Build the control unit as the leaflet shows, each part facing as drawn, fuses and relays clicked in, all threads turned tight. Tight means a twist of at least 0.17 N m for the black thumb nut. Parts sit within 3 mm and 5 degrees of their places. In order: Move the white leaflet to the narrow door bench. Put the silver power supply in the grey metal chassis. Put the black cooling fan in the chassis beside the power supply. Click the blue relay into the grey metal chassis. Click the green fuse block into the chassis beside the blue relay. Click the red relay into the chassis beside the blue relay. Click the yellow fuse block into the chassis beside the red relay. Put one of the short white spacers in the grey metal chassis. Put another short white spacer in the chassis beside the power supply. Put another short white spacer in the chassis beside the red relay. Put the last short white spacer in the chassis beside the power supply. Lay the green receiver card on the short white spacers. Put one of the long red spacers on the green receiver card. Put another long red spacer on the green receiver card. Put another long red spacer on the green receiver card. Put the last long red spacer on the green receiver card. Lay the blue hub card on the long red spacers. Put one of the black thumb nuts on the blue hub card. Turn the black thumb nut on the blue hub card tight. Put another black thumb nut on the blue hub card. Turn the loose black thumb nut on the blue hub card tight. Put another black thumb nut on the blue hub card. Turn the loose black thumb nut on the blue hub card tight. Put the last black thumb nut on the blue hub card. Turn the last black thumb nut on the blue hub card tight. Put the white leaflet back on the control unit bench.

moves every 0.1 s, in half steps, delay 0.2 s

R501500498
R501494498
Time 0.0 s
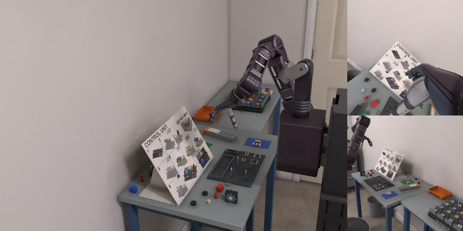C524 R540660591500600500409500542081t513490603i518589604m503590605r489590602l476588586e595598638

R501480498e500482500
R499462498e500464500
R499450498e500452500
R499448498e502452501
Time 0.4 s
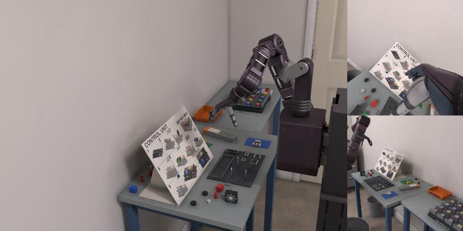C524 R540657591500600500409500543081t513490603i518589604m503590605r489590602l476588586e595597638

R501452498e500454500
R501464498e498456499
Re496472499
hold
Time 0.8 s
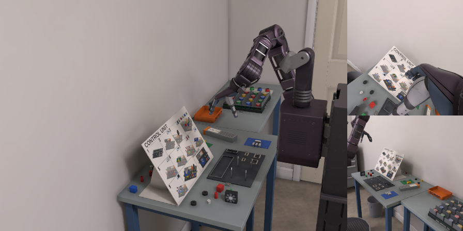C524 R540647591500600500409500542081t513490603i518589604m503590605r489590602l476588586e595588638

hold
hold
hold
hold
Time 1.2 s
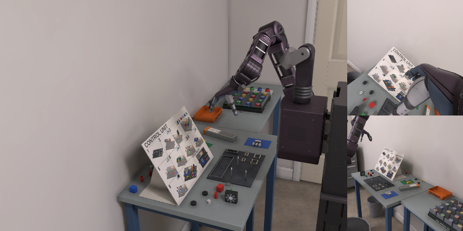C524 R540646591500600500409500542081t513490603i518589604m503590605r489590602l476588586e594584638

R501500496496502499500
R503506488488506497500
R507512475475512491500e496502501
R511518459462520488500e494502500
R513520444447530481500e491504502
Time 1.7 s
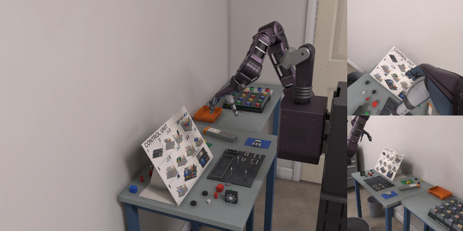C524 R540647589501600495411504545081t513490603i518589604m503590605r489590602l476588586e594585638

R517516432434540476500e488508505
R516508419422550468500e485510508
R512496412413562462500e483510510
R501480407405576453500e481512509
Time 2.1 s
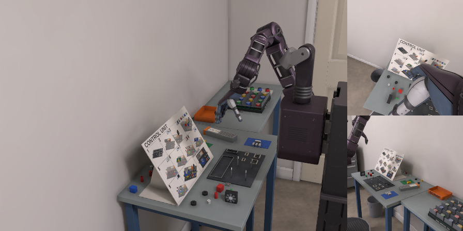C524 R544650577509590457425535556081t513490603i518589604m503590605r489590602l476588586e593585638

R488464408401588444500e478514511
R469448415396600432500e476516510
R448436432393608421500e476518512
R425432455391616412500e475518514
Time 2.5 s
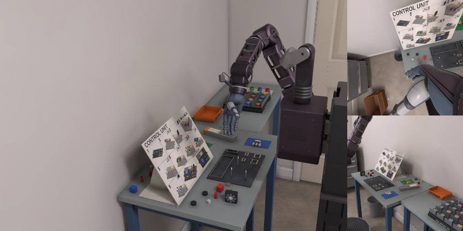C524 R543644557494543410476587543081t513490603i518589604m503590605r489590602l476588586e589587640

R405434482390622403500e475520514
R391448512389622397500e475520514
R383468541388622395500
R385492566388624393500
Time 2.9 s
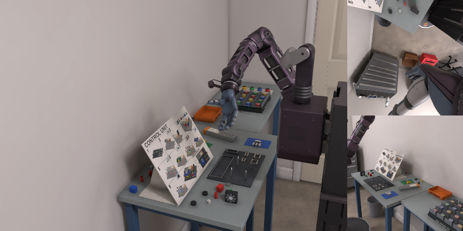C524 R526630550433500426539585464081t513490603i518589604m503590605r489590602l476588586e584591641

R394518585390624393500
R412542596395620399500e479520509
R433560602401618407500
R456572602407618414500
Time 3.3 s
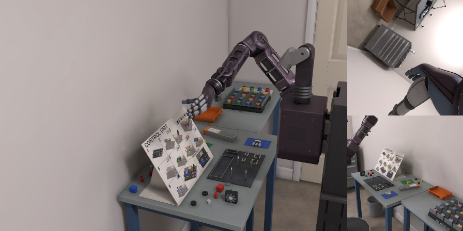C524 R503631566406533491510503401081t513490603i518589604m503590605r489590602l476588586e579595644

R478582596418614422500e481520507
R497584586430606431500e485514502
R513578572442598440500e487512501
R525570561452590448500e487514503
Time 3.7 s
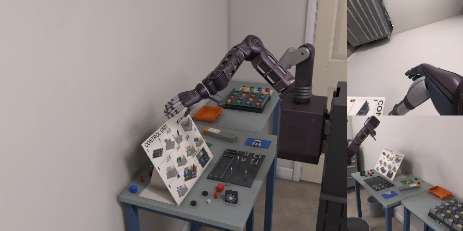C524 R496647586447583516429467438081t513490603i518589604m503590605r489590602l476588586e575599646

R530560550463580455500e489512501
R531548538473566463500
R528538526481550472500
R522526517487536480500
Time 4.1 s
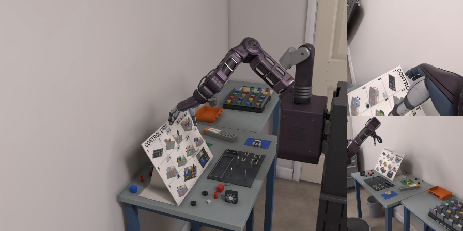C524 R502661598486599506401487498081t513490603i518589604m503590605r489590602l476588586e573602646

R514514508493522488500
hold
R502500499
hold
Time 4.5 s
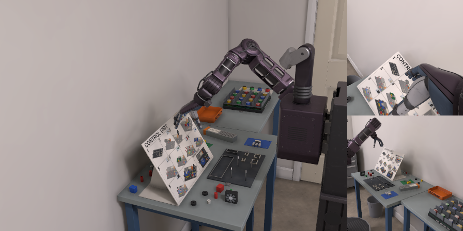C524 R506666601500600500402500521081t513490603i518589604m503590605r489590602l476588586e572603647

R501500498
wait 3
R501498496
hold
R501498496
R501500496
hold
hold
B499500495
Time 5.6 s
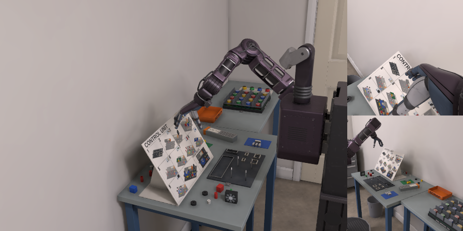C524 R506666601500600500402500521081t513490603i518589604m503590605r489590602l476588586e572603646

B496501482
B493502464
B489503449
B488504440
B488504440
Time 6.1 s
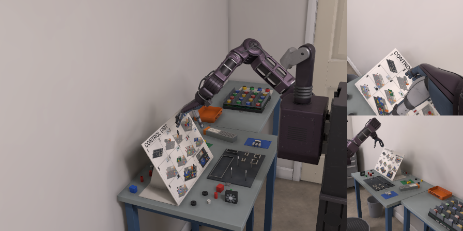C524 R508666606500600500403500526081t513490603i518589604m503590605r489590602l476588586e577603648

B489503447
B491502461
B496501478
hold
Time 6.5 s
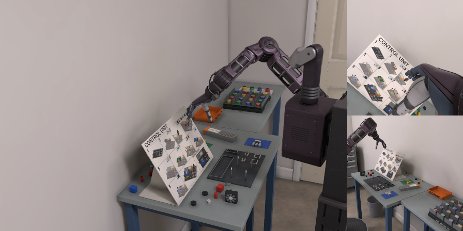C524 R520665621500600500409500542081t513490603i518589604m503590605r489590602l476588586e594603651

hold
hold
hold
hold
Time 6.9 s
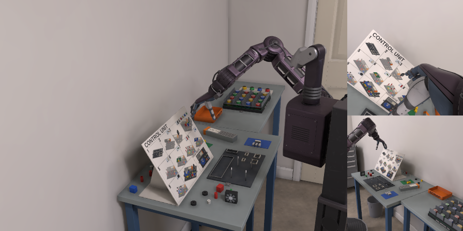C524 R522666624500600500411500545081t513490603i518589604m503590605r489590602l476588586e598603651

hold
hold
R498498499t500501500i500499500m500499500r500499500l500499500
R491488502496500501500t500512501i500488501m500488500r500488500l500491504
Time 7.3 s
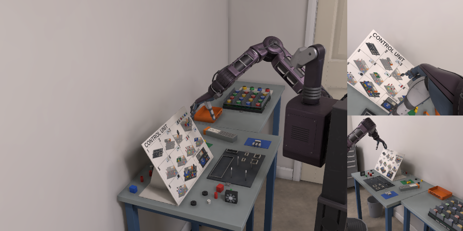C524 R522666624500600500411500545081t513490603i518589604m503590605r489590602l476588586e597603651

R480476505490498506500t500511501i500486501
R450474517480496511500t500514500i500487500m500488500r500489500l500492504
R422480528469494514500t500512500i500489500m500488500r500488500l501485503
R398490539457492519500t500513500i500488500m500488500r500488500l501484502
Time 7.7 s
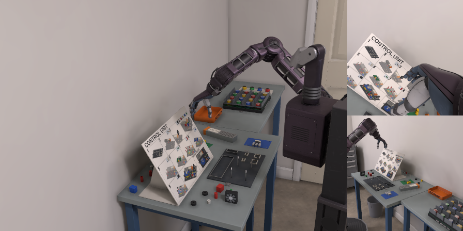C524 R519663625497600495410500544065t513500604i518576605m503579605r490579602l476580589e598604652

R389498540452490522500t500512500i500489500m500488500r500488500e461592537
R389506542450490524500t500505500i500495500m500495500r500495500l500496500e452598522
R396512538455492521500t500503500i500497500m500495500r500495500l500498500e447602504
R413518530464494517500t500499500i500499500m500499500l500499500
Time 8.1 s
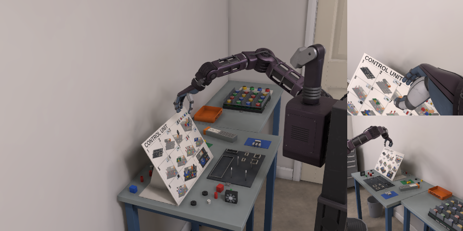C524 R499661632487593467408501539036t513515604i518563605m503564605r490565602l477564592e592618660

R432524523472496513500t501511498i500493499m500496499
R455526513481498509500t500502500i500499500m500498500
R476526506488500507500t501513498i500493499m500496499
R491514502t499497500i500503500m500500501
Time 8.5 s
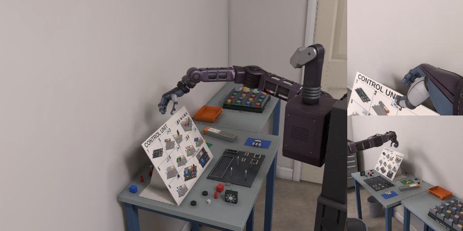C524 R483664637480581445406501535027t513520604i518558605m503561605r490562602l477563592e581636658

R499506498t499496500m500501500
Rt499494501
R501500496t500497501
hold
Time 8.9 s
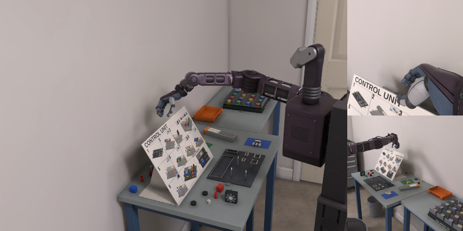C524 R481667638478579442406500535028t513520604i518560605m503560605r490562602l477563592e579641657

hold
hold
hold
R501496496
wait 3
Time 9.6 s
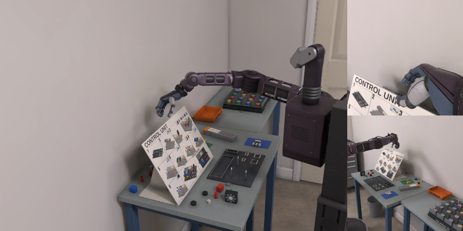C524 R481667638478579442406500535030t513518605i518561605m503561605r490562602l477563592e579641657

R501506498
R501516498
R501530498
R501540496500498500500
R505546495
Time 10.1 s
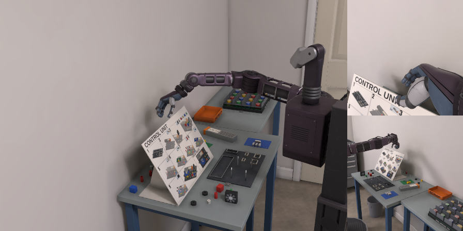C524 R481668638478579442406500535030t513518605i518561605m503561605r490562602l477563592e579641657

R508544494
R510534494
R508524494
R505512495
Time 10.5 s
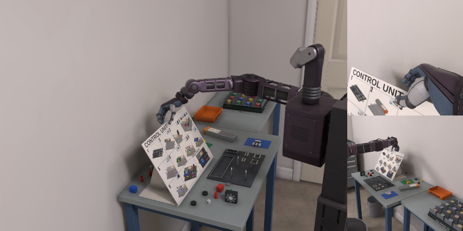C524 R481676637479579442406500534030t513518605i518561605m503561605r490562602l477563592e580646659

R503504497
hold
hold
Rt500505500i500496500m500495500r500495500l500496500
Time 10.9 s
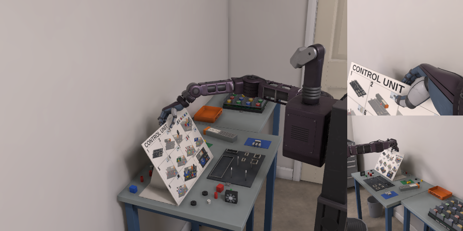C524 R482680637479579442406500534030t513518605i518561605m503561605r490562602l477563592e581648660

hold
Rt500505500i500496500m500495500r500494500l500496500
Rt500505500i500496500m500495500r500494500l500495500
Rt500504500i500496500m500495500r500494500l500495500
Rt500504500i500496500m500495500r500494500l500495500
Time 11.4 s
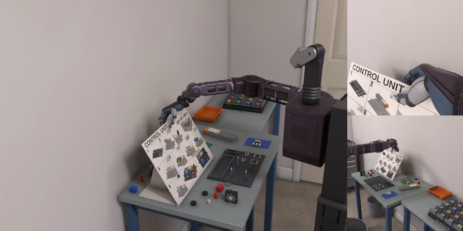C524 R482680637479579442406500534021t513523605i518557605m503556605r490556602l477559592e581648660

Rt500504500i500496500m500495500r500494500l500495500
Rt500505500i500496500m500495500r500494500l500494500
Rt500505500i500496500m500495500r500494500l500494500
Rt500505500i500496500m500495500r500495500l500494500
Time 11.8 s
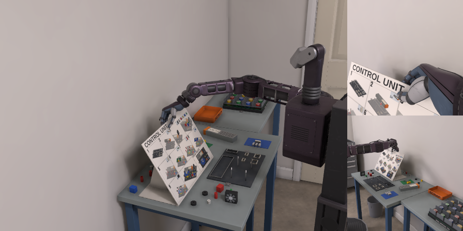C524 R482680637479579442406500534011t513527605i518552605m503550605r490549603l477553592e581648660

Rt500505500i500495500m500495500l500495500
Rt500502500i500499500m500500499
Rt500507497i500497498m500500499
Rt501512494i499494497m500499498
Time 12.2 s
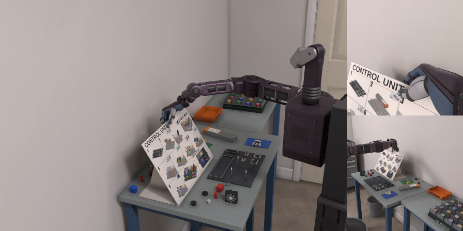C524 R482680637479579442406500534002t513532605i518549606m503544605r489543603l476545592e581648660

R503498497t501514494i499492497m500497499
R515490492e511480511
R529480485t500511496i500491497
R544474477m501496498
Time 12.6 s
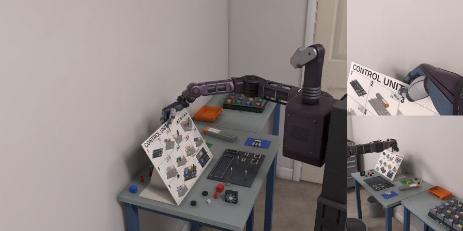C524 R483680637479579442406500534000t514535603i517549605m503544604r489542603l477544592e581648660

R551474473
R554476471
R554474471
R546458475
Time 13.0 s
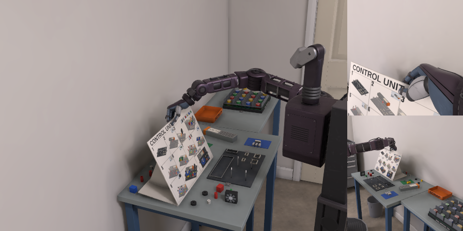C524 R490676633479579442406500534000t513535604i518548605m504544605r489542603l477544592e587640666

R537436479
R527406485e524444496
R527386493i500494498m500495498r500497498l500499500
R544390520501504498500
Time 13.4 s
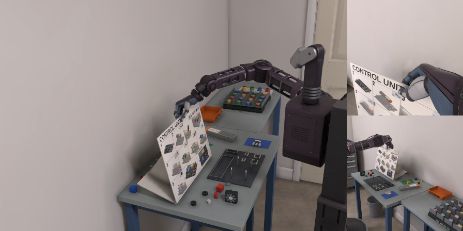C524 R499668629479579442406500535000t513535604i518547605m504544605r489543603l477544592e594632669

R566412553501508498500
R583442585500518500500
R590468597500528500500e607476542
R592486602500536500500e615480536
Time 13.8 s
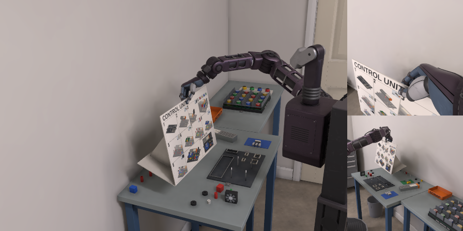C524 R507648633477579443407500537000t513534604i518547605m504544605r489541602l476543592e603622671

R591492600502540501500e613486527
R588498601502544499500e606496521
R588498601501546498500t501513495m500495497r501500500e602502515
R588500601500548500500e597506510
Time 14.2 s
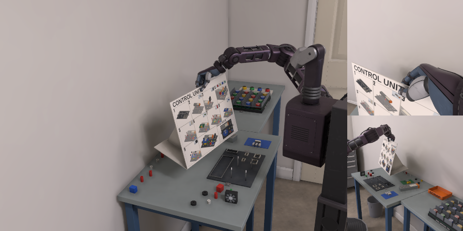C524 R524644653465579449418500557000t513534604i518547605m504544605r489541601l476543592e625619678

R588500601500550500500e592510504
R590498601501552498500
R588496601501552498500
R587498600501552498500
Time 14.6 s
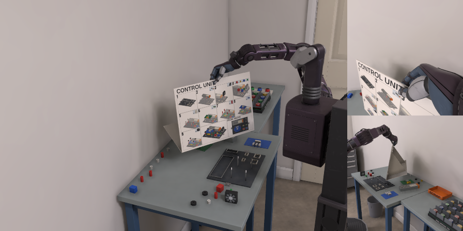C524 R541644675450578463440500580000t513534604i518547605m504544605r490541602l476543592e644620681

R587498600502554499500e559520495
R588498601502554499500e554520494
R587496600502552499500e547520494
R587498600500548500500e538522496
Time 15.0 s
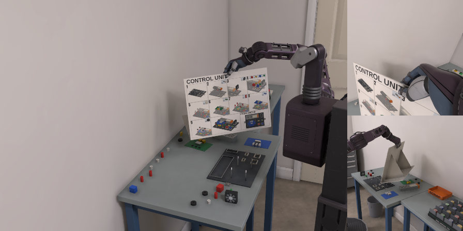C524 R559644696441579483472500596000t513534604i518547605m504544605r490541602l476543592e658624681

R586498602500548500500
R586498602501544498500
R586496604501542498500
R584500604501538498500
